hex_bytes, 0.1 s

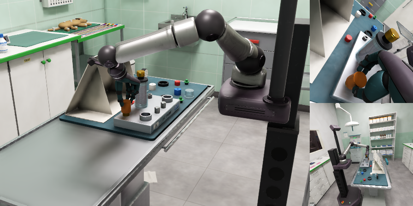R -111 522 1317, 0 100 0, 50 0 87, 34, tips 14 21 124, 24 70 124, 6 70 125, -10 43 56, -22 42 51. Base. Camera 635, 0 37 93, 100 0 0

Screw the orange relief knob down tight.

7FC8048007EA7FB56D95D800800800800800800800800800800800800800800800800800800
